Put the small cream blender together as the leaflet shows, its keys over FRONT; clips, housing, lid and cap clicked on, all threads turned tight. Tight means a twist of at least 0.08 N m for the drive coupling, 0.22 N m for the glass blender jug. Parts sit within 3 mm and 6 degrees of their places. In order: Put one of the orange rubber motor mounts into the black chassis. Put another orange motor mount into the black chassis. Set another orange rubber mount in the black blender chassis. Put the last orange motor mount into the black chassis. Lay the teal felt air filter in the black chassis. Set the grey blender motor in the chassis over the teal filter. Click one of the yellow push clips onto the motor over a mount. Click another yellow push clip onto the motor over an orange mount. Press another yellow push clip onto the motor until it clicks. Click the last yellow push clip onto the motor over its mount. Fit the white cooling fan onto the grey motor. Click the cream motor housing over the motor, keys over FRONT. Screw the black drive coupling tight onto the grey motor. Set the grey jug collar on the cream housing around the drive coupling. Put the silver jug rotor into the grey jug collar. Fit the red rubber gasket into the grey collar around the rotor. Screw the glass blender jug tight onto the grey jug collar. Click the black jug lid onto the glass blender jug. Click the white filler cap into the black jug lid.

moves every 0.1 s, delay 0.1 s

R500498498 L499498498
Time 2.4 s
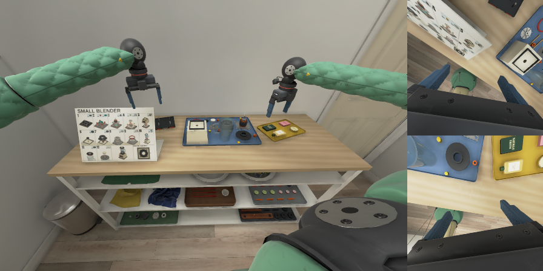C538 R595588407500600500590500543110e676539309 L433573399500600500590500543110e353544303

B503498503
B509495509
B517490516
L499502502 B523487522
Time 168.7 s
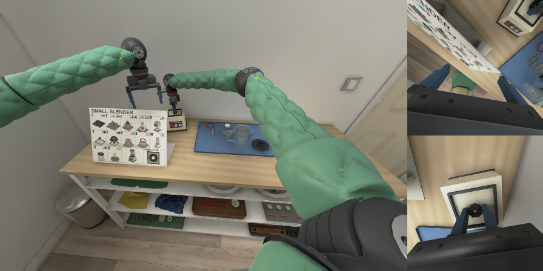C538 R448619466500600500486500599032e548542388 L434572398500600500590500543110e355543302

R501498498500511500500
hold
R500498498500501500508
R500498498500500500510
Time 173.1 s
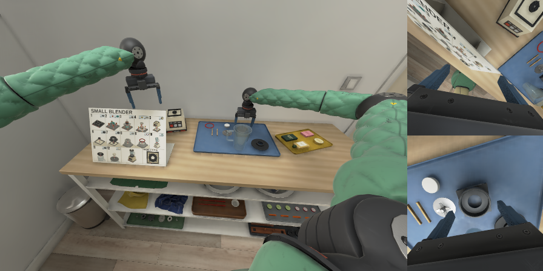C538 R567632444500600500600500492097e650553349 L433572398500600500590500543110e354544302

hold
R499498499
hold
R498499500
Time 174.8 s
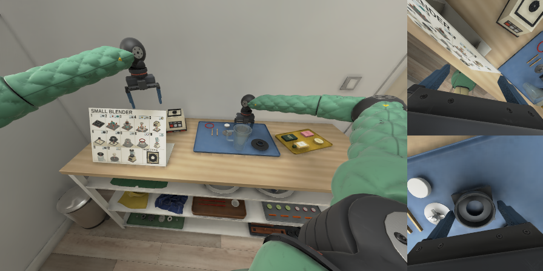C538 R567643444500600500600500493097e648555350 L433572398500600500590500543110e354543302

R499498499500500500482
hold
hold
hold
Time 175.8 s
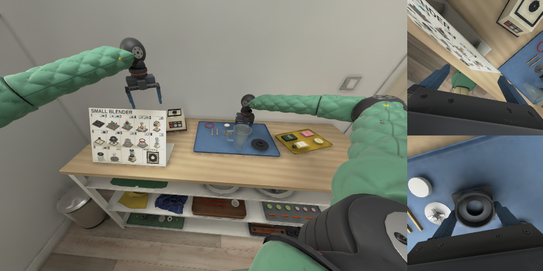C538 R567642444500600500600500493083e648555350 L433572398500600500590500543110e354543302

R478465502500499500500
R458464506500498499500e471490527
R443470509500497499500e459488536
R435475512500496500500e452489539
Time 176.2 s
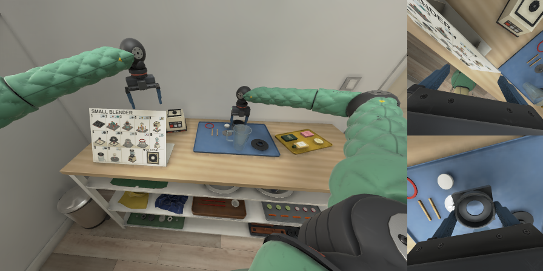C538 R555629446500600500600500495083e644553354 L433573398500600500590500543110e353544303

R434480512500496500500e449492538
R434480511500496500500
R437480510501497500500
R435479510501496501500
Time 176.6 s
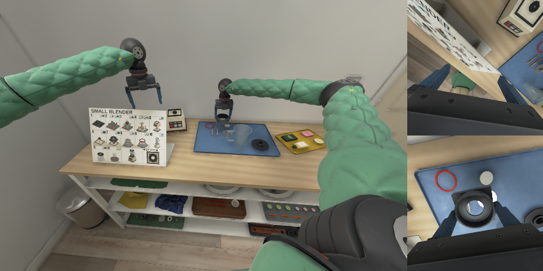C538 R528621451500600500600500501083e627548367 L433573398500600500590500543110e354544302

R434479510500496500500e438493531
R433480511500496500500e435494529
R435480511501496500500e436496525
R435480511501496500500e434498522
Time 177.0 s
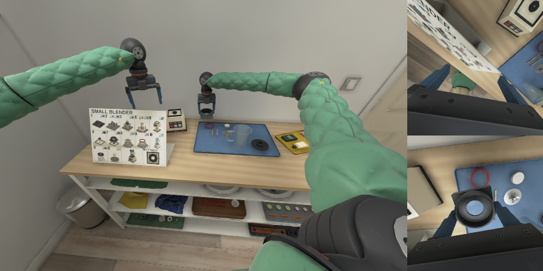C538 R500613456500600500600500507083e605544379 L433573398500600500590500543110e354543302

R435479511501496500500e431496519
R435480510500496500500e428497516
R434480510500497500500e424498513
R435481510501497500500
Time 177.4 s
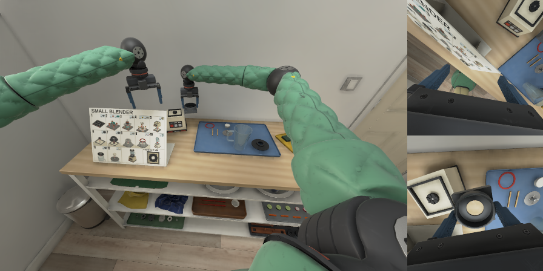C538 R473605461500600499599500512083e580540386 L434573398500600500590500543110e355543302

R438486510501496500500
R445495509
R464511505501498501500
R487522501
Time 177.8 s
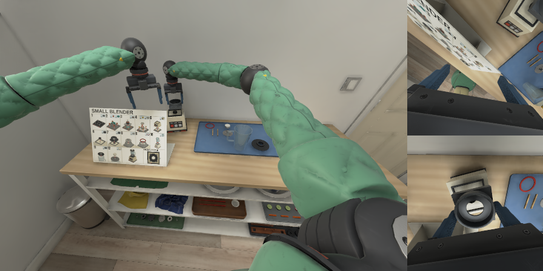C538 R449602466500600500599500517083e553540388 L434573398500600500590500543110e355543302

R502516500
R503505498500500500500
hold
hold
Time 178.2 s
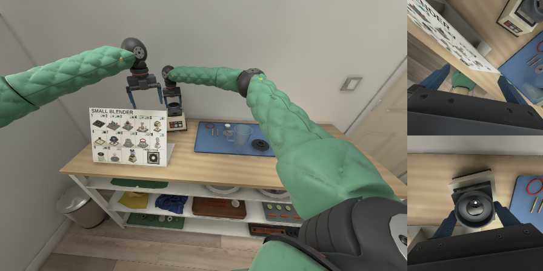C538 R448608466500600500598500517083e550543388 L434573398500600500590500543110e355543302

hold
hold
hold
R502498498
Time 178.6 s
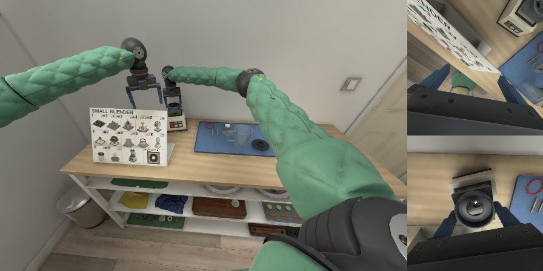C538 R448608466500600500598500517083e550543388 L434573398500600500590500543110e355543302

hold
hold
hold
hold
R499503498
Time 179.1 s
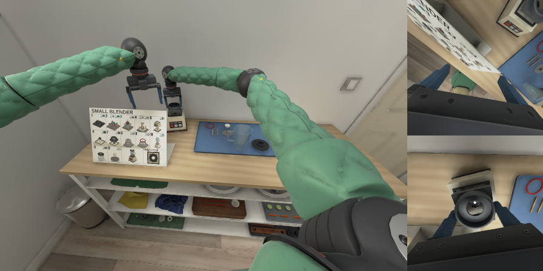C538 R448608466500600500598500517083e550543388 L434573398500600500590500543110e355543302

R500507498
R500509498
R500508499
R500509498
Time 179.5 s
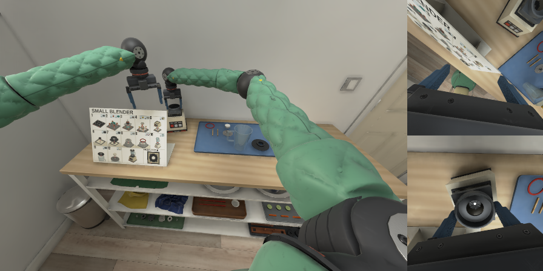C538 R448611466500600500599500517083e550545389 L434573398500600500590500543110e355543302

R500508498
R500505498
hold
hold
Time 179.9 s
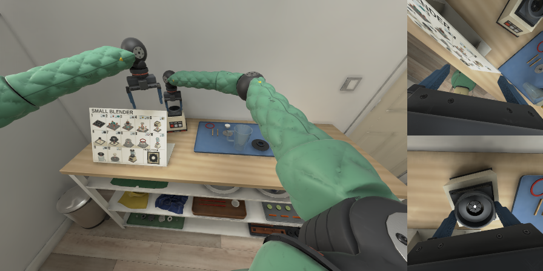C538 R448615466500600500599500517083e550546389 L434573398500600500590500543110e355543302

hold
R500501498500500500510
R500501498500500500509
hold
hold
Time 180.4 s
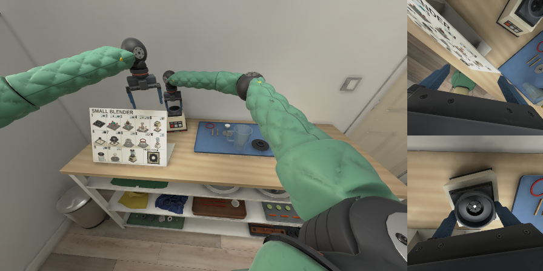C538 R448615466500600500599500517092e550546389 L434573398500600500590500543110e355543303

R500490498
R500478498
R508469496
R524467492
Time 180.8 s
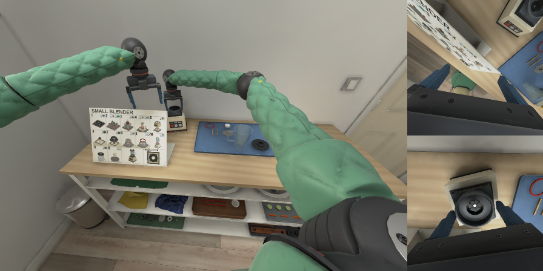C538 R448612466500600500599500517092e551545388 L434573398500600500590500543110e355543302

R541477489500501500460e530492499
R554495487500502500460e544500497
R559510486500502500460e547507496
R562515485499502500464
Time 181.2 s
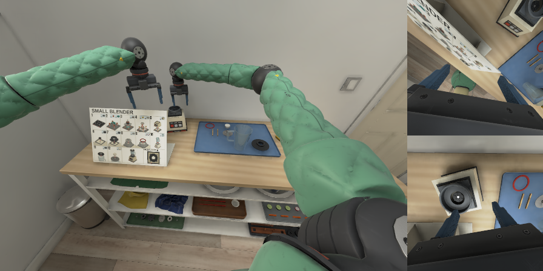C538 R463603462500600501599500516064e568540388 L434572398500600500590500543110e355543303

R561515484499502500500
R559514483
R561514483500502499500
R562514484
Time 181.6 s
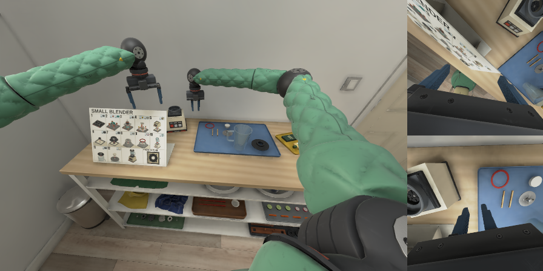C538 R489611456499600500599501513028e593542382 L434573398500600500590500543110e354543302

R562514484499502500500e543509483
R560513485499502500500
R561513485500502500500
R560514484500502500500
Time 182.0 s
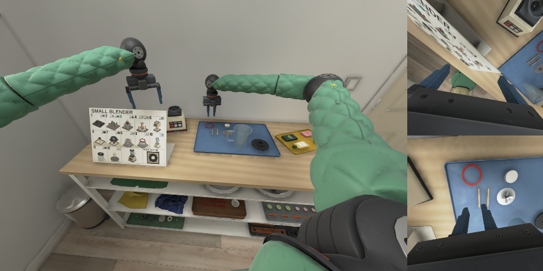C538 R515617451500600500599500511028e616545373 L434572398500600500590500543110e354543302

R556520485
R546528488500501499500
R531533491500501499500e512511492
R514532495e499509501
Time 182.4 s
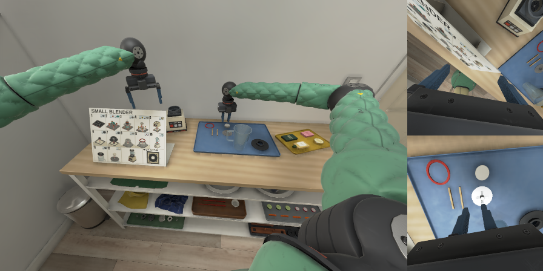C538 R538626446500600501600500508028e634550363 L433572398500600500590500543110e354543303

R502522498
R499510499
hold
hold
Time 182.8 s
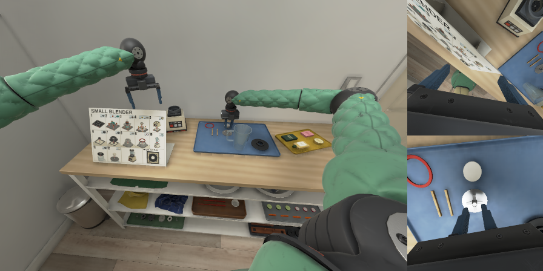C538 R542637444500600500600500508028e635553362 L433573398500600500590500543110e354544302

hold
hold
hold
R498498499
